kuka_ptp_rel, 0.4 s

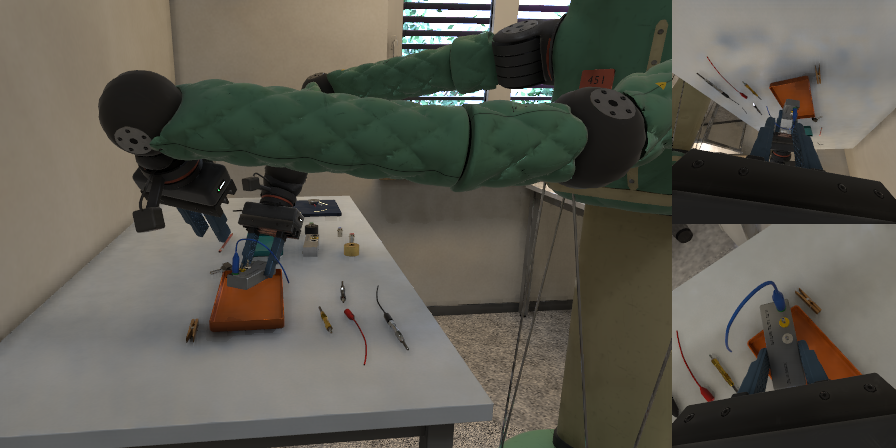R joints 65 72 -87 116 -125 43 27, 737 -382 89, 53 24 -82, 47 -88 5, 39. L joints 73 -10 -56 37 -91 105 71, 891 -252 219, -52 -36 -78, 45 -88 11, 26. Torso joints 741. Camera 1205 357 402, -65 -72 -26, -74 67 0

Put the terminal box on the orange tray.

R: PTP_REL {A1 0.82, A2 2.07, A3 -3.19, A4 -3.93, A5 13.33, A6 -2.97, A7 -17.26}
R: GRIP(1.3)
L: PTP_REL {A1 0.83, A2 -0.20, A3 0.09, A4 -1.84, A5 0.07, A6 0.42, A7 -1.31}
